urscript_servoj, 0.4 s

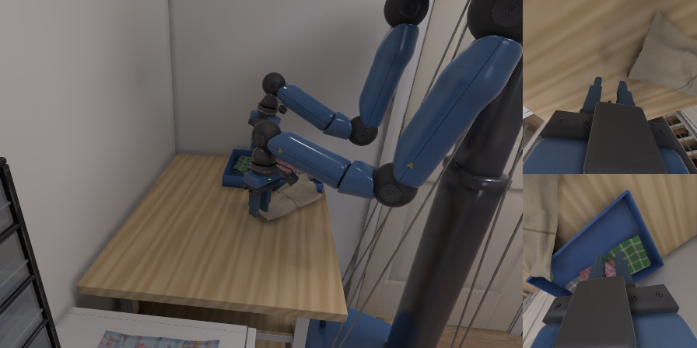R joints 12 2 116 0 -108 -71, 458 -293 137, 17 -3 -99, 85 -51 16, 22. L joints -29 10 94 1 -102 -15, 450 6 69, 3 -4 -100, -69 -72 1, 30. Torso joints 788. Base. Camera 480 828 583, -3 -90 -44, -100 0 6
servoj([0.2023, 0.0351, 2.0261, 0.0035, -1.8880, -1.2355]) # right
rq_move(195) # right
servoj([-0.5020, 0.1726, 1.6455, 0.0235, -1.7758, -0.2556]) # left
rq_move(173) # left
set_torso([0.788])
set_base([0.000, 0.000, 0.0000])

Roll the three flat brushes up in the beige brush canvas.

servoj([-0.5863, 0.2937, 1.4225, 0.0488, -1.7207, -0.2395]) # left
